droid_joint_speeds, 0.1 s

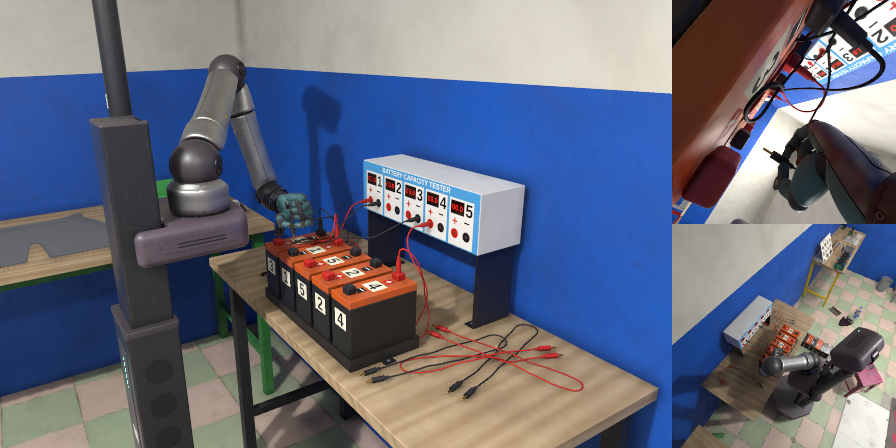R joints -52 58 -18 120 138 -80 -100, 272 -46 1068, -65 -76 -7, 76 -65 4, 0, tips 18 36 105, 19 56 108, 6 45 63, -10 43 56, -22 42 51. Torso joints 829. Base. Camera -305 -1214 1502, 49 81 -32, 85 -52 -2

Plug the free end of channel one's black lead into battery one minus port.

[0.06, 0.09, 0.05, -0.04, -0.01, 0.13, 0.05, 1.00, 0.000, 0.000, 0.000, 0.000, 0.000, 0.000, 0.000, 0.000, 0.000, 0.000, 0.000, 0.000, 0.000, 0.000, 0.000, 0.000, 0.000, 0.000, 0.00]
